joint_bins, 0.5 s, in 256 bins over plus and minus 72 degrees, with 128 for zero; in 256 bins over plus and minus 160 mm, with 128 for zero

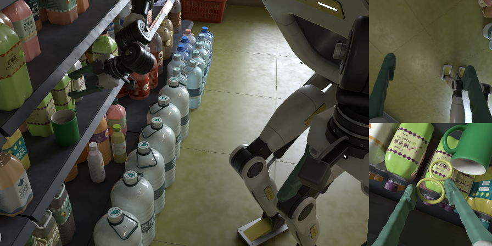R joints 74 61 -68 120 -21 -98 91, 587 -492 181, 60 -64 -49, 40 76 -51, 51. L joints 1 134 43 111 -74 30 144, 540 401 412, 0 0 -100, 0 -100 0, 124. Torso joints 268. Camera 889 568 835, -45 -66 -61, -83 56 1

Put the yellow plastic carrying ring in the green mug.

143 122 114 120 123 130 164 96 128 128 128 128 128 128 128 255 128
